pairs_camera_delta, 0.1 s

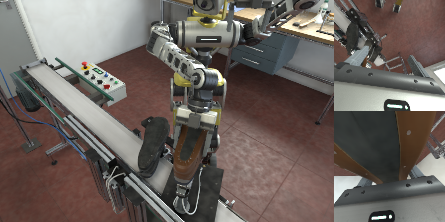R 71 112 683, -16 96 24, 94 22 -25, 79. L 279 -293 796, -1 76 65, 100 -1 2, 110. Camera 842, 1 -76 -65

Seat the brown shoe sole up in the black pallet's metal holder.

R: position x=+0 y=-1 z=+2 rotation rx=-0.5 ry=-0.2 rz=+0.2 grip=-10 | L: position x=+0 y=-2 z=+1 rotation rx=-0.1 ry=+0.0 rz=+0.0
